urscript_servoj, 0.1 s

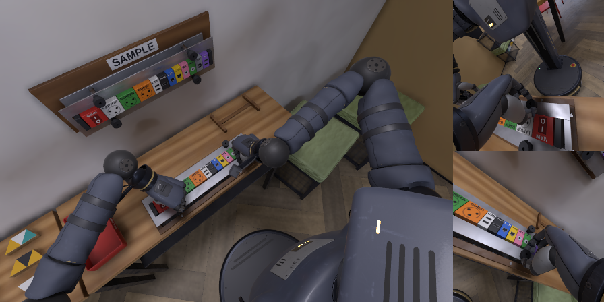R joints 104 34 -105 133 56 -84 105, 434 -74 66, 1 1 -100, 100 -1 1, 9, tips 12 30 124, 17 63 125, 7 45 63, -10 43 56, -22 42 51. L joints 82 51 -80 103 123 -94 -87, 407 184 65, 0 0 -100, 79 62 0, 9, tips 15 -29 124, 16 -62 125, 7 -45 62, -10 -43 56, -22 -42 51. Torso joints 546. Base. Camera 181 132 711, 41 -25 -88, -54 -84 -2
servoj([1.8083, 0.5865, -1.8305, 2.3238, 0.9816, -1.4740, 1.8298]) # right
rq_move(232) # right
set_thumb([0.012, 0.030, 0.124]) # right
set_index([0.017, 0.063, 0.125]) # right
set_middle([0.007, 0.045, 0.063]) # right
set_ring([-0.010, 0.043, 0.056]) # right
set_little([-0.022, 0.042, 0.051]) # right
servoj([1.4284, 0.8829, -1.4008, 1.8010, 2.1447, -1.6357, -1.5180]) # left
rq_move(232) # left
set_thumb([0.015, -0.029, 0.124]) # left
set_index([0.016, -0.062, 0.125]) # left
set_middle([0.007, -0.045, 0.062]) # left
set_ring([-0.010, -0.043, 0.056]) # left
set_little([-0.022, -0.042, 0.051]) # left
set_torso([0.546])
set_base([0.000, 0.000, 0.0000])

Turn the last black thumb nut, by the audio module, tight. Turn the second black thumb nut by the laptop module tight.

servoj([1.8093, 0.5874, -1.8294, 2.3193, 0.9933, -1.4837, 1.8337]) # right
rq_move(229) # right
set_thumb([0.012, 0.029, 0.124]) # right
set_index([0.017, 0.064, 0.125]) # right
servoj([1.4151, 0.9355, -1.3869, 1.8427, 2.1360, -1.5438, -1.3991]) # left
rq_move(229) # left
set_thumb([0.015, -0.028, 0.124]) # left
set_index([0.015, -0.063, 0.125]) # left
set_ring([-0.011, -0.043, 0.056]) # left
set_base([0.000, 0.000, 0.0007])
